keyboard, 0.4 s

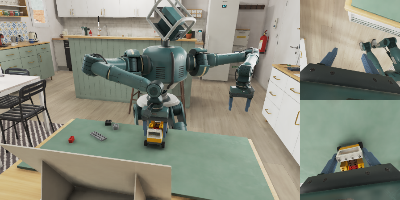R 27 466 783, 0 100 -1, -98 1 18, 75. L 486 438 1005, 1 100 1, -99 0 17, 75. Base. Camera 546, 0 36 93, 100 -1 0

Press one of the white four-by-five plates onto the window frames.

R> r27
